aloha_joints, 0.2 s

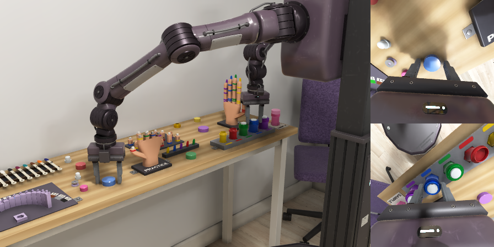R joints 92 18 -122 108 -59 -8 30, 366 -51 828, 0 0 -100, 53 85 0, 44. L joints 75 70 -120 51 -51 21 39, 388 648 776, 0 0 -100, -66 -75 0, 60. Torso joints 757. Base. Camera -686 1259 1364, 71 -63 -31, -66 -75 -1
[1.316, 1.217, -2.086, 0.895, -0.885, 0.365, 0.682, 0.54, 1.607, 0.309, -2.125, 1.889, -1.036, -0.134, 0.521, 0.40, 0.757, 0.000, 0.000, 0.000]

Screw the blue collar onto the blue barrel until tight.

[1.304, 1.210, -2.086, 0.887, -0.876, 0.370, 0.686, 0.54, 1.546, 0.336, -2.068, 1.872, -1.087, -0.170, 0.872, 0.36, 0.760, 0.000, 0.000, 0.000]
